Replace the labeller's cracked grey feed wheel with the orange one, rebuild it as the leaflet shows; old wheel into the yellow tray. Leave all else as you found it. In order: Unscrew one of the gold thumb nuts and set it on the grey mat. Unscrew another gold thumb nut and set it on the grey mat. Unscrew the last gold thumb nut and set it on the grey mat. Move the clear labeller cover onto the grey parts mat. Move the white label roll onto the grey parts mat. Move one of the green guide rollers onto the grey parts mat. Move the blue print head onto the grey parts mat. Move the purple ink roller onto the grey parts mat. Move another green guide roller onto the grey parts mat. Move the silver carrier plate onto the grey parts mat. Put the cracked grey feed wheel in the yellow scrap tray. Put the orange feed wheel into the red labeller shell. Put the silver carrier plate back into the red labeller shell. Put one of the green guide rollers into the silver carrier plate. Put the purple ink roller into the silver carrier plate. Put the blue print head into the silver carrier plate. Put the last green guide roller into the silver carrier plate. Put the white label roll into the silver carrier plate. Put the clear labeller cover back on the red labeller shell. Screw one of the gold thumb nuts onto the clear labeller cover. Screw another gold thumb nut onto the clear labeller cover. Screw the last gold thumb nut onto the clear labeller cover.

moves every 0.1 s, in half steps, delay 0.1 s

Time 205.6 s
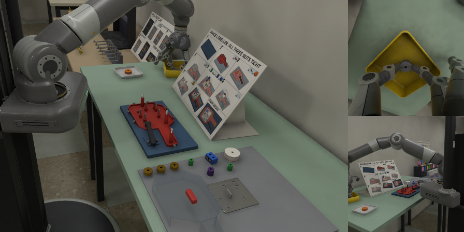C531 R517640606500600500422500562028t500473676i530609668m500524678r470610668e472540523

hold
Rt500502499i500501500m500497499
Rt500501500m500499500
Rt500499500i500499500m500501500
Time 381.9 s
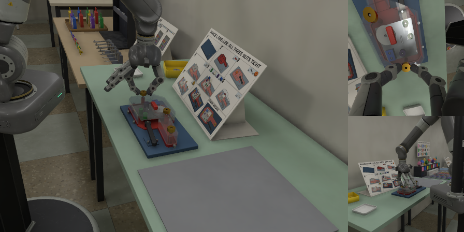C531 R483625506500600500400500492020t500478676i530626656m500521678r470626656e415494471

hold
hold
R500500500500544500500
R499500498500588500500
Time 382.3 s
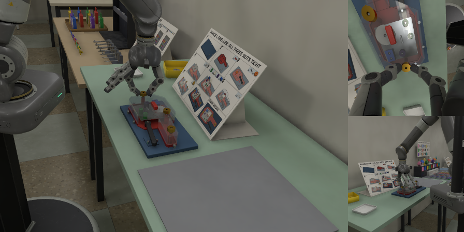C531 R483625506500600500400500497020t500478676i530626655m500521678r470626656e415493471

R500502500500598500500
R500500500500596500500
R499500498500596500500
R500502500500596500500
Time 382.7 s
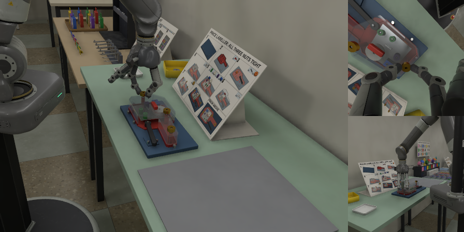C531 R483625506500600500425500566020t500478676i530626655m500521678r470626656e414493472

R500500500500594500500
R500500500500594500500
R500500500500596500500
R500500500500596500500
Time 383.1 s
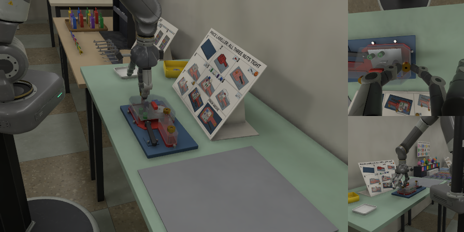C531 R483625506500600500490500599020t500478676i530626655m500521678r470626656e414494474

R500500500500598500500e494500513
R500500500502598499500
R500500500502598499500
R500500500500600500500
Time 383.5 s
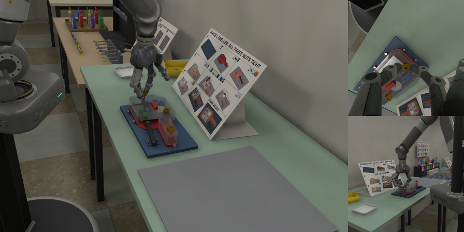C531 R483625506501600500562499579020t500478676i530626655m500521678r470626656e413493476

R500500500500600500500
R500500500500598500500
R502500499500598500500
R502500499501598502500
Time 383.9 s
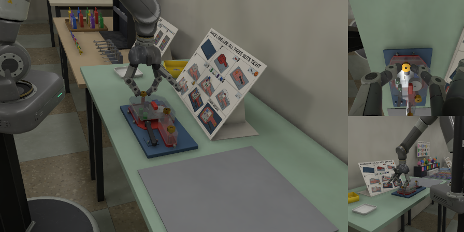C531 R483625506500600500599500513020t500478676i530626655m500521678r470626656e412494478

R500500500500598500500
R500500500500600500500e492502517
R502500499500600500500
R502500499500598500500
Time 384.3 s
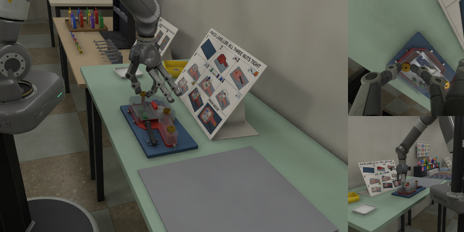C531 R483625506500600500579500439020t500478676i530626655m500521678r470626656e411494481

R502500499500598500500
R500500500500600500500
R500500500500600500500
R500500500500598500500
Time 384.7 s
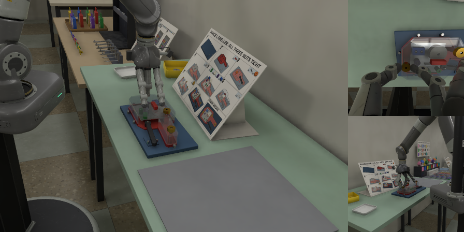C531 R483625506500600501514501401020t500478676i530626655m500520678r470626656e410494483

R500500500500598500500
R500500500500600500500
R500500500498602501500
R500500500498604501500e491506527
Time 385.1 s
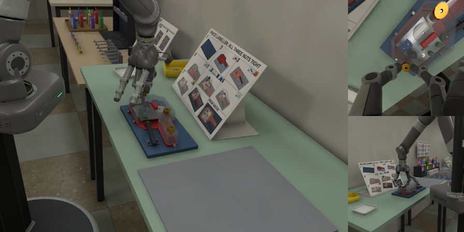C531 R483625506500600501440501420020t500478676i530626655m500520678r470626656e408495486

R500500500500604500500
R499500498500602500500
R501500497500584500500
R500500500500560500500e484514541
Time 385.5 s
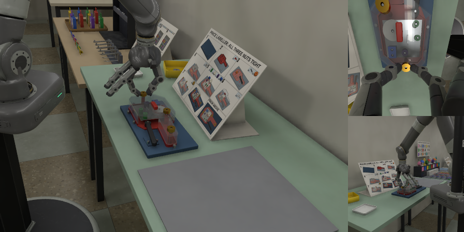C531 R483625506500600500401500486020t500478676i530626655m500520678r470626656e406496491

R499500498500546500500e474526574
R500500500498542501500e468536590
R500500500498542501500e469546595
R500500500500534500500e474542577
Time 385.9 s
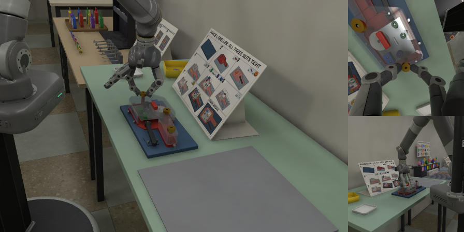C531 R483625506500600500403500524020t500478676i530626655m500520678r470626656e400504510

hold
R502500499500502500500
R501500497500500500500
hold
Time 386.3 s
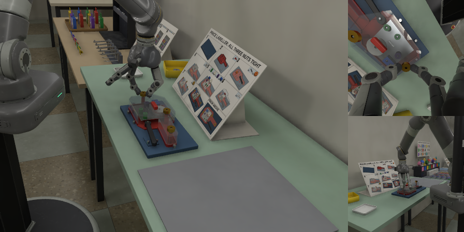C531 R483625506500600500406500535020t500478676i530626655m500521678r470626656e398506514

R500500500t500505498m500492497
R500500500500498500500t500501500m500499500e496508512
R500500500500496500500t500499500m500501500e496508512
R500500500500492500500t500497500m500502500e499502503
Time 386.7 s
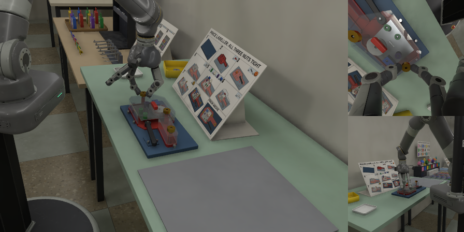C531 R483625506500600500406500534021t500477676i530626655m500522678r470626656e398507516

R499500498500486500500t500496500m500504500
R500500500500472500500t500494500m500506500
R500498500500448500500i500499501r500499501
R501496497500418500500t500496500
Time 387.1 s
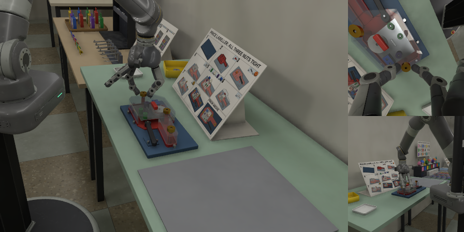C531 R483625506500600500401500516030t500473676i530626655m500526678r470626656e399505512

R501494497500396500500m500501500
R500496500500390500500i500499501
R501498502500390500500
R500500500500390500500
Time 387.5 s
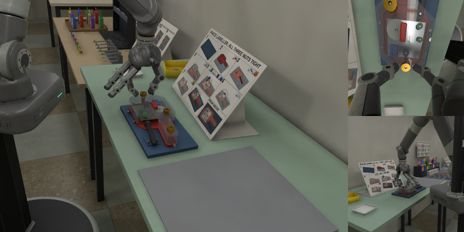C531 R483625506500600500420500441035t500470676i530625656m500528678r470625656e403498499

R500500500502392499500
R500498500502394499500
R500498500500394500500
R500500500500394500500
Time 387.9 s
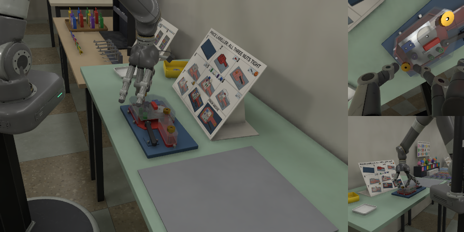C531 R483624506500600500492500400035t500470676i530625657m500528678r470625656e406495490

R500500500500396500500
R499500498500398500500
R500500500500400500500
R500500500500400500500
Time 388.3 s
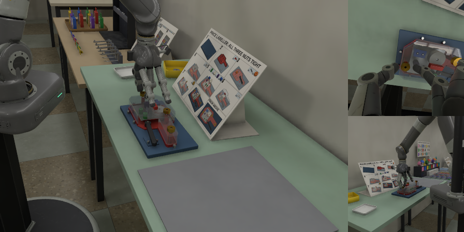C531 R483625506500600500567500426035t500470676i530625657m500528678r470625656e408494485

R500500500500400500500
R499500498500400500500
R499498498500400500500e503498493
R500498500500400500500
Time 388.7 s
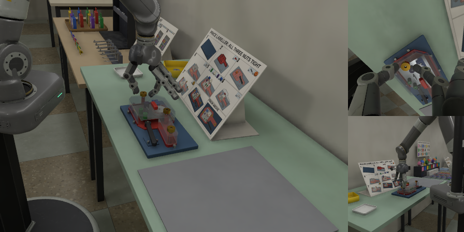C531 R483625506501600500600499495035t500470676i530625657m500528678r470625656e409494482

R498500501500400500500
R502500499500400500500
R502500499500402500500
R500500500500404500500
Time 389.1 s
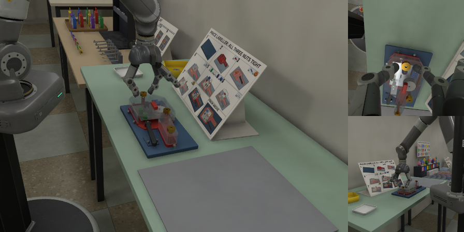C531 R483624506500600501574499567035t500470676i530625657m500528678r470625656e411493479

R500500500500404500500
R500500500500404500500
R500500500500404500500
R500500500500404500500
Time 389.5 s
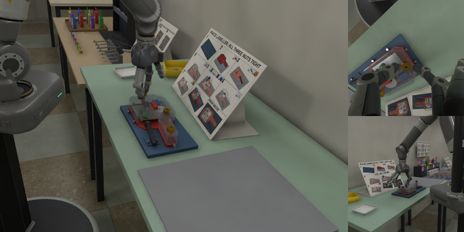C531 R483625506500600501508499600035t500470676i530625657m500528678r470625656e412493477

R500500500500404500500
R500500500500404500500e499500498
R500500500500404500500
R500500500500404500500
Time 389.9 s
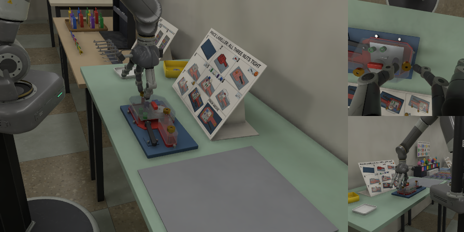C531 R483625506500600501437500578035t500470676i530625657m500528678r470625657e413493476

R501500497500408500500
R500500500500432500500
R500500500500460500500
R500500500500470500500
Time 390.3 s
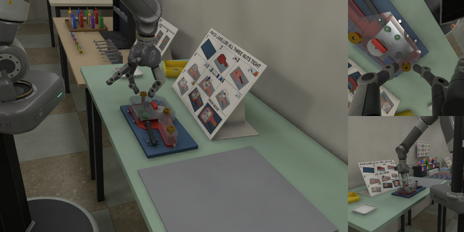C531 R483625506500600500404500529035t500470676i530625657m500528678r470625657e413493474

R500500500500472500500
R500500500500474500500
R500500500500474500500
R500500500500474500500
